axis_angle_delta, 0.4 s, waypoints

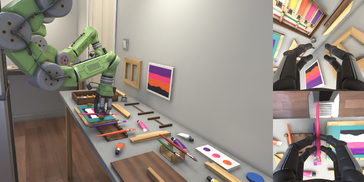R 305 -87 77, -15 1 -99, 0 100 1, 5, tips 18 -11 145, 18 10 146, -18 11 146, -18 -11 146. L 507 354 229, 44 -16 -88, 76 60 27, 33, tips 19 24 146, 18 -25 146, -18 -24 147, -18 24 146. Base. Camera 4 -924 419, 49 84 -25, 87 -49 7

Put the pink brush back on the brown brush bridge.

right position: 3.7 -6.2 -3.2; rotation: -0.05 -1.00 -0.01 8.5; gripper: 0.0; thumb: 0.0 1.5 -0.8; index: 0.0 -2.0 -1.0; middle: 0.0 -2.2 -1.1; ring: 0.0 2.2 -1.1
left position: 0.0 0.0 0.0; gripper: 3.4; thumb: 0.0 0.1 0.0; index: 0.0 -0.1 0.0; middle: 0.0 0.0 0.0; ring: 0.0 0.0 0.0
base: 0.0 0.0 0.0
